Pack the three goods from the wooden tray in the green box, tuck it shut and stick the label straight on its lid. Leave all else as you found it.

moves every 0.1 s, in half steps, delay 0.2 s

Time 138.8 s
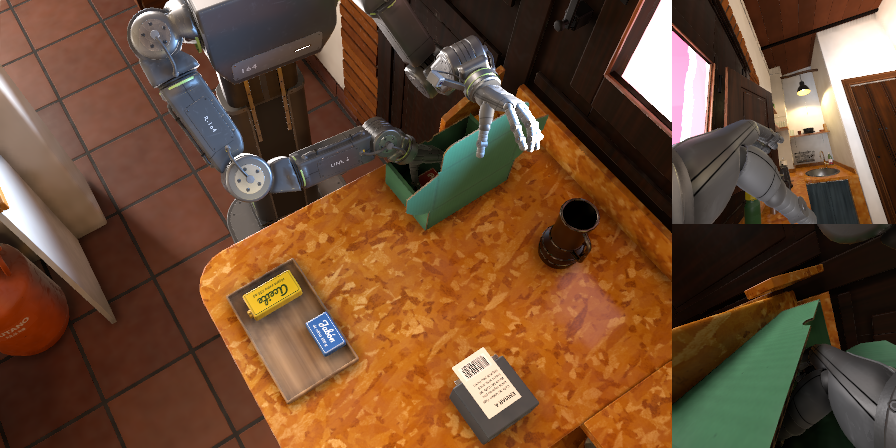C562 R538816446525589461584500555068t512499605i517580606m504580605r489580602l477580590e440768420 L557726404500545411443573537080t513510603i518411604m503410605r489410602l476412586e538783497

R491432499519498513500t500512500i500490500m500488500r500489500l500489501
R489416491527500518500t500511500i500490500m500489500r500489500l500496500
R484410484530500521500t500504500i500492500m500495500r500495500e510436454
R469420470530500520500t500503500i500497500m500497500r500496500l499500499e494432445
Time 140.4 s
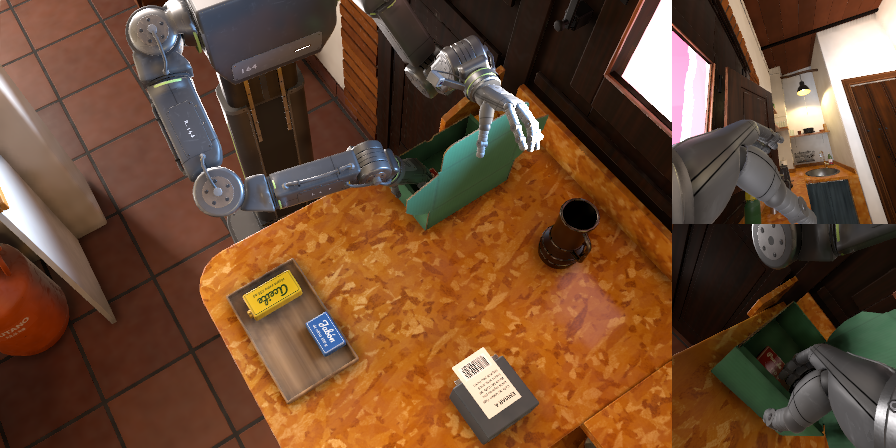C562 R523805433506599491583500555040t512513604i517565605m504566605r490566602l477568592e430758406 L557726404500545411443573537080t513510603i518411604m503410605r489410602l476412586e538783497

Rt500503500i500498500m500498500r500497500l500497500
Rt500505500i500495500m500495500r500495500l500495500
Rr500495500
Rt500504500i500496500m500495500r500494500l500495500
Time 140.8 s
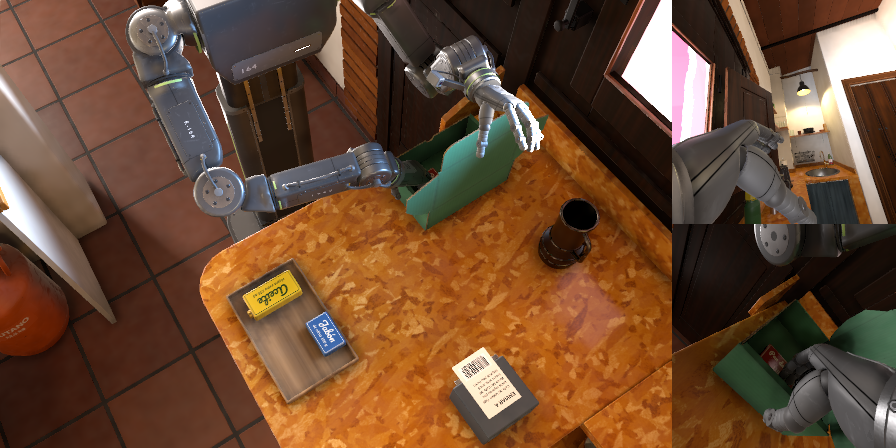C562 R523807433506599491583500555039t513514604i517565605m504566605r490565602l477567592e430758406 L557726404500545411443573537080t513510603i518411604m503410605r489410602l476412586e538783497

Rt500504500i500496500m500495500r500494500l500495500
Ri500496500r500494500l500495500
Rt500504500i500496500m500495500r500494500l500495500
Rt500504500i500496500m500495500r500494500l500495500
